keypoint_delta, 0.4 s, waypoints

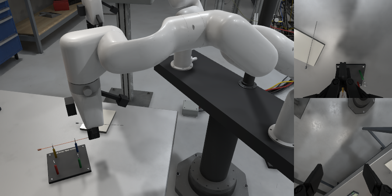R -214 374 993, 0 100 0, 50 0 -87, 89. L -153 480 517, 0 100 0, 35 0 -94, 0. Camera 553, 0 58 82, 100 0 0

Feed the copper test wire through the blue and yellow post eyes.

R500500500 L500500500511500473490500529
